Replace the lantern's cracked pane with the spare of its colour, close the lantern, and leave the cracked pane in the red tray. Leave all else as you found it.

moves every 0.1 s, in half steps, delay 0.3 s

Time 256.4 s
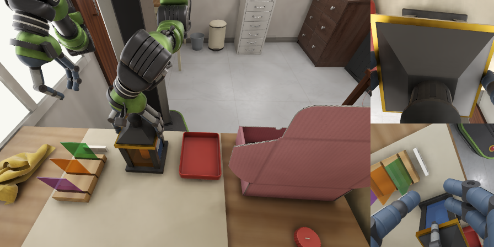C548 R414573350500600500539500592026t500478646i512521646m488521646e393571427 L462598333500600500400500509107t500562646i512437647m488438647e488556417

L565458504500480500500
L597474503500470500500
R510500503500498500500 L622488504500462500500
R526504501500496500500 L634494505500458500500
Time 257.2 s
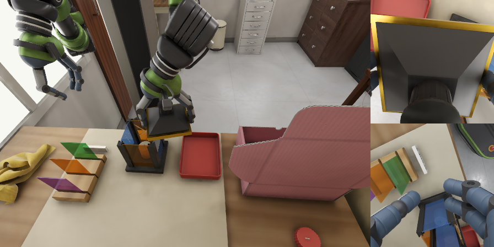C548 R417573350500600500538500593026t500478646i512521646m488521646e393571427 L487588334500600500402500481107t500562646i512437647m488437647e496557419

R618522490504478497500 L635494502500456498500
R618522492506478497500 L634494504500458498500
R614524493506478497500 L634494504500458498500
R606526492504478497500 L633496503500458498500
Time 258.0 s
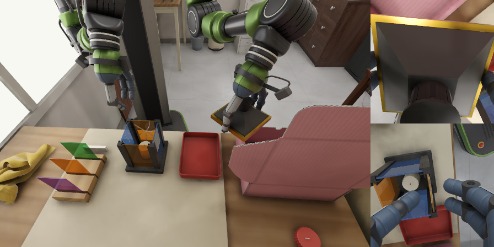C548 R456582346500600507512494599026t500478646i512521646m488521646e407567417 L536587334500600500425500433107t500562646i512437647m488437647e514556421

R500526502 L551494503500484498500
R496512503500500498500 L521494503500492498500
L504496501
hold
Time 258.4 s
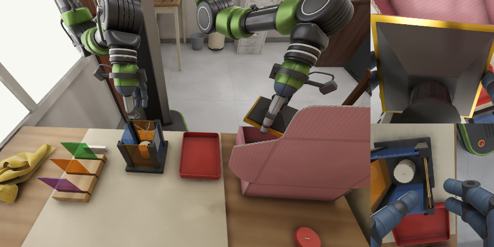C548 R462590346500600507509493599026t500478646i512521646m488521646e409566417 L555587334499600501441500419107t500562646i512437647m488437647e522553420

hold
hold
hold
hold
R494498501 L494494501
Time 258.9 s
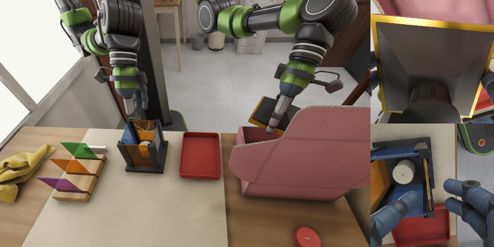C548 R462591346501600507509493599026t500478646i512521646m488521646e408567418 L557587334500600500443500418107t500562646i512437647m488437647e523552420

hold
L494494501
hold
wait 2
R498508500
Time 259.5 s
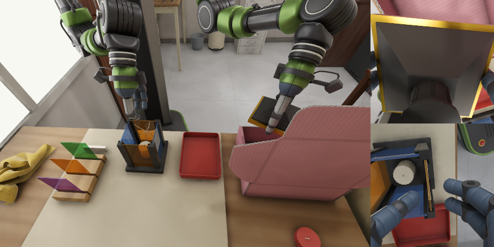C548 R461591346501600507509493599026t500478646i512521646m488521646e408567418 L557587334500600500443500418107t500562646i512437647m488437647e523552420

R498518500
R498534498
R498544498
R498548498
R496546501
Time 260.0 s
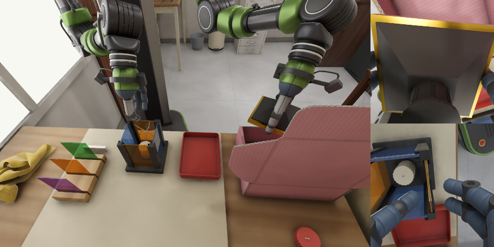C548 R461593346500600508509492599026t500478646i512521646m488521646e407567419 L557587334500600500443500418107t500562646i512437647m488437647e523552420

R496536501
R496524503
R498512500
hold
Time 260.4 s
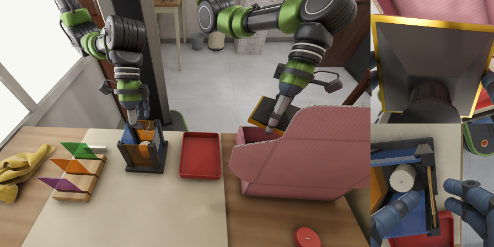C548 R461601345500600508509492599026t500478646i512521646m488521646e406567420 L557587334500600500443500418107t500562646i512437647m488437647e523552420

hold
hold
Rt500504500i500496500m500496500
Rt500505500i500495500m500495500
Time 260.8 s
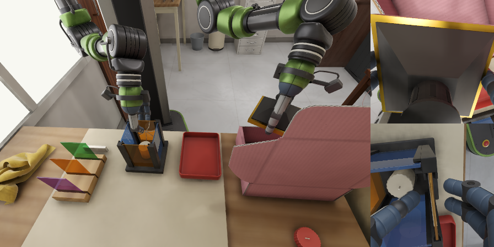C548 R461604345500600508509492599026t500478646i512521646m488521646e405568420 L557587334500600500443500418107t500562646i512437647m488437647e523552420

Rt500505500
Rt500505500i500495500m500495500
Rt500505500i500495500m500495500
Rt500505500i500495500m500495500
Rt500505500i500495500m500495500
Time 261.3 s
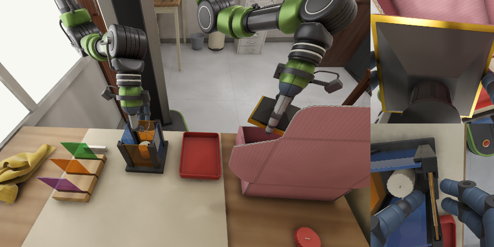C548 R461604345501600507509493599017t500483646i512516647m488516647e405568420 L557587334500600500443500418107t500562646i512437647m488437647e523552420

Rt500505500i500495500m500495500
Rt500505500i500495500m500495500
Rt500505500i500495500m500495500
Rt500501499i500499499m500499499
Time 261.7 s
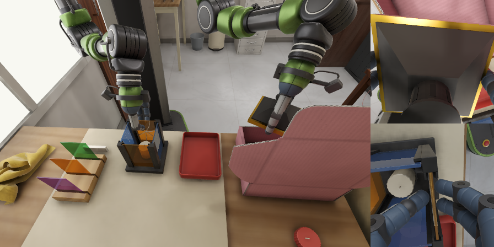C548 R461604345501600507509493599005t500489646i512511647m488511647e405568420 L557587334500600500443500418107t500562646i512437647m488437647e523552420

R498498502t500507496i500495497m500495497
R498494502t500514493i500490495m500490495
R498484502t500518491i500487494m500487494
R498466502t500516491i500487494m500487494
R496442503
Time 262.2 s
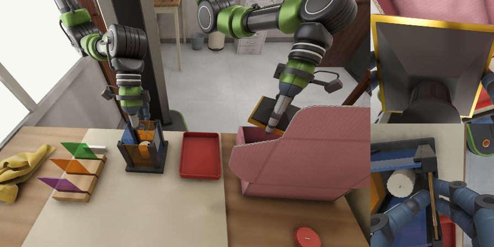C548 R461604345501600507509493599000t500491645i512508646m488508647e405568420 L557587334500600500443500418107t500562646i512437647m488437647e523552420

R496418503t500515492
R496396503m500486494
R498384502
R498380500
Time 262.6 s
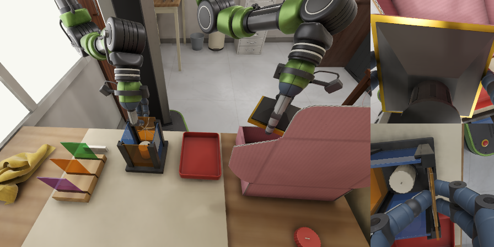C548 R461599345501600507509493599000t500493644i512508646m488508646e406567420 L557587334500600500443500418107t500562646i512437647m488437647e523552420

R502384500
R516404498498500500500
R537428493494500501500
R565466489490498501500
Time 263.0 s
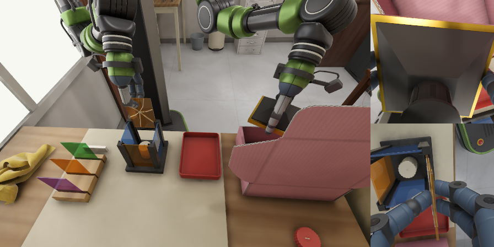C548 R461579345501600507509493599000t500493644i512508646m488508646e411565414 L557587334500600500443500418107t500562646i512437647m488437647e523552420

R588498482484498502500
R598522479482498500500
R596536475482500500500
R585552473482500500500
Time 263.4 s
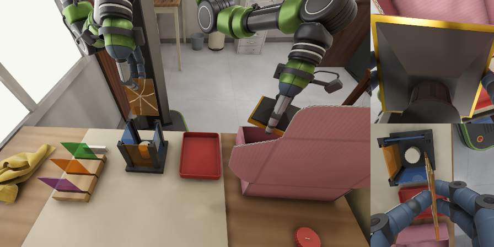C548 R467565343500600504508496600000t500493644i512508646m488508646e419560408 L557587334500600500443500418107t500562646i512437647m488437647e523552420

R574564468480500501500
R566574467480500501500
R562578468480500499500
R561578470480498499500
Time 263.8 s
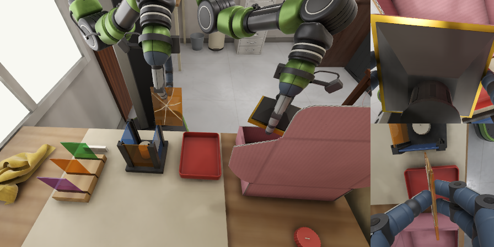C548 R485571339499600494508507599000t500493644i512508646m488508646e427556408 L557587334500600500443500418107t500562646i512437647m488437647e523552420

R557574470482498498500
R545558476484500500500
R530542484490500499500
R515522492494500499500
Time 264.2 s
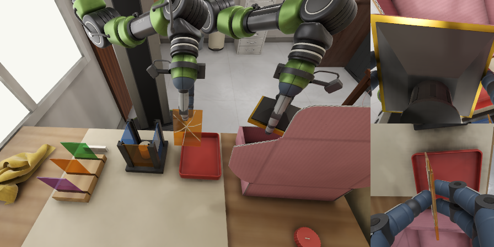C548 R497585332498598482508518598000t500493644i512508646m488507646e431554409 L557587334500600500443500418107t500562646i512437647m488437647e523552420

hold
hold
hold
hold
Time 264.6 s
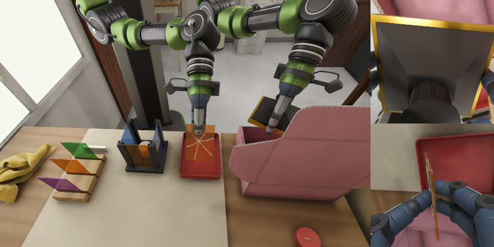C548 R505594328498597475507525596000t500493644i512508646m488508646e435551408 L557587334500600500443500418107t500562646i512437647m488437647e523552420

R496504501498500500500t500514494m500487494
R494514501496500501500t500512494m500488494
R490528499494500501500t500512495i500488495m500488495
R486540498490500499500t500511495i500489495m500489495
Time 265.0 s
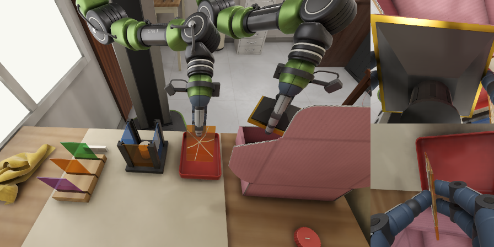C548 R505594328498597474507526596000t500493644i512508646m488508646e435551408 L557587334500600500443500418107t500562646i512437647m488437647e523552420

R483550496488502500500
R481554496488502500500i500490496
R484552502490502499500t500511495m500490496
R489546510
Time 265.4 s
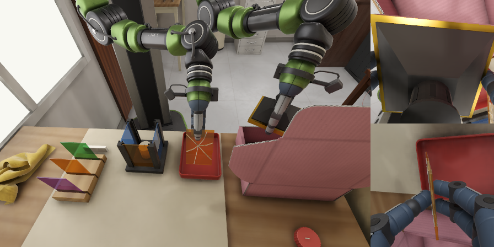C548 R503600327497595470507530595000t500493645i512507646m488507646e433553410 L557587334500600500443500418107t500562646i512437647m488437647e523552420

R495540523
R498536533
R499534536
R499532534502500500500
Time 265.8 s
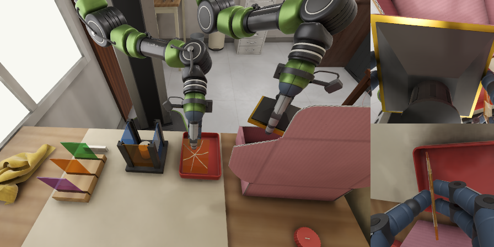C548 R501610328497594465508535593000t500493645i512507646m488507646e432555412 L557587334500600500443500418107t500562646i512437647m488437647e523552420

R500526528
R499518520t500509496m500488494
R497510510
hold
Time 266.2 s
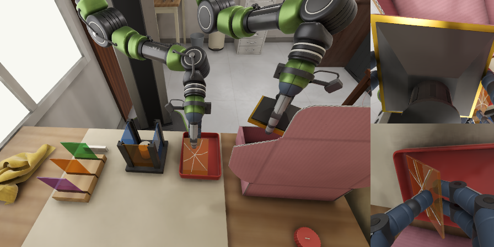C548 R502616334497594465508535593000t500493644i512508647m488509647e431556414 L557587334500600500443500418107t500562646i512437647m488437647e523552420

Ri500488494
Rt500508497
R498498502
Rt500506498i500491496m500490496
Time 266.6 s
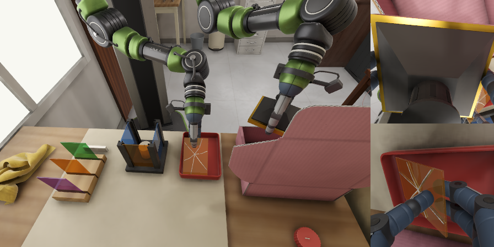C548 R502618335497594465508535593000t500493644i512509647m488509647e431557415 L557587334500600500443500418107t500562646i512437647m488437647e523552420

R498500502502500500500t500502500i500497499m500497499
R498502502504500499500t500499500i500501500m500501500
R498504502506500499500t500498500i500502500m500502500
R497506504508500499500t500496500i500503499m500503499
R497508504510500499500t500495500i500503499m500503499
R497510504512500498500t500485501i500511499m500511499
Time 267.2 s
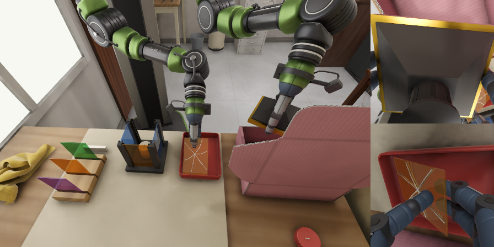C548 R502618336497594467508533594002t500493644i512511648m488511648e431557415 L557587334500600500443500418107t500562646i512437647m488437647e523552420

R499510504512500498500t500476501i500520499m500520499
R499510504512500498500t500478500i500520499m500520499
R499512506512500498500t500486500i500513500m500513500
R497512506512500498500
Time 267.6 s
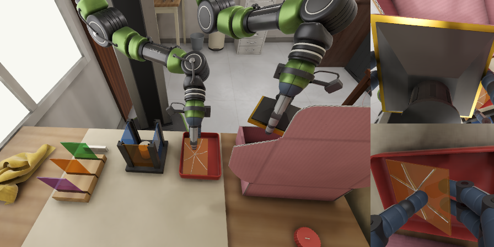C548 R502621336498596473509527596018t500483645i512518647m488518647e431556413 L557587334500600500443500418107t500562646i512437647m488437647e523552420

R497512506512500498500
R499512504510500499500
R499510504510500499500
R499508504510500499500
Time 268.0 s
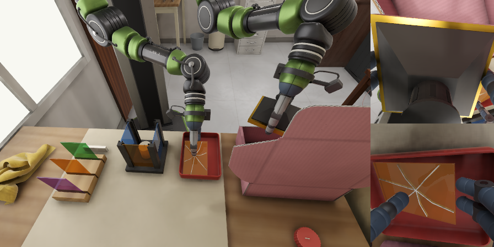C548 R502623337499598480509520598052t500465645i512534647m488534647e432555412 L557587334500600500443500418107t500562646i512437647m488437647e523552420

R497506504510500499500
R497506504508500499500
R497504504508500499500
R499502506508500499500
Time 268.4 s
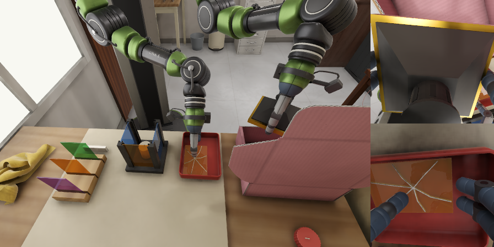C548 R502625338499599487509514599052t500465645i512534647m488534647e433554410 L557587334500600500443500418107t500562646i512437647m488437647e523552420

R499500506506500499500
R499500504506500499500
R497500504
R496500503504500499500
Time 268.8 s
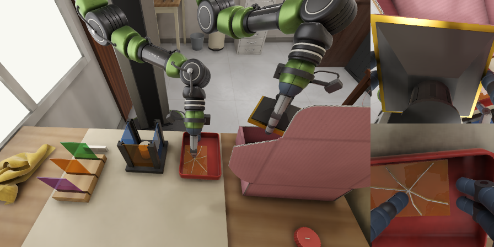C548 R502626339500600492509508599052t500465645i512534647m488534647e434553409 L557587334500600500443500418107t500562646i512437647m488437647e523552420

hold
hold
hold
R498488502502500500500
